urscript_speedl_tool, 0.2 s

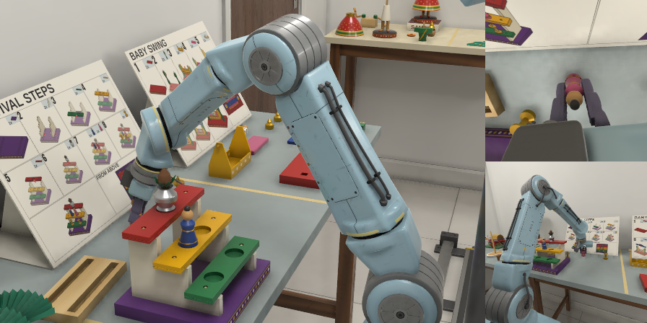R -206 584 1177, -33 94 7, 21 0 98, 22. Camera 617, 0 37 93, 100 0 0

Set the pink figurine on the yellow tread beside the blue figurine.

speedl(in_tool([0.021, 0.001, -0.074, 0.00, 0.00, 0.00]), a=5)
rq_move(255)
